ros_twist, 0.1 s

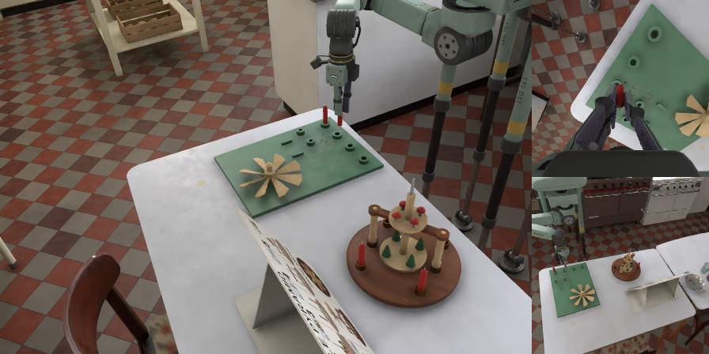R 541 -109 123, 0 -1 -100, 84 54 0, 11. Base. Camera 1193 845 846, -30 -71 -64, -89 46 -9

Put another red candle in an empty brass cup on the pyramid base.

twist: {linear: {x: 0.024, y: 0.207, z: 0.094}, angular: {x: 0.03, y: 0.00, z: 0.06}}
gripper: {position: 0.000}
cmd_vel: {linear: {x: 0.000, y: 0.000}, angular: {z: 0.00}}
